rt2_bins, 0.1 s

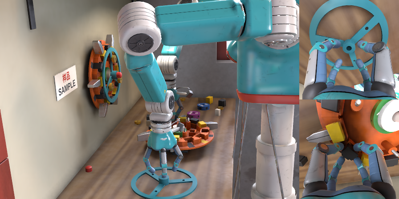R 388 -169 79, -1 -1 -100, 86 51 -1, 35, tips 0 -24 123, 21 0 123, 0 25 123, -23 0 123. L 336 198 50, -1 -1 -100, -96 -29 1, 50, tips 0 32 123, 32 0 124, 0 -31 123, -31 0 123. Base. Camera 98 1233 592, 24 -93 -29, -97 -24 -5

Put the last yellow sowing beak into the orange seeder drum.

0 126 122 134 128 128 128 161 128 123 128 134 128 128 128 132 128 123 128 128 128 128 128 128 128 128 154 128 128 128 128 128 128 128 128 128 128 128 128 128 128 128
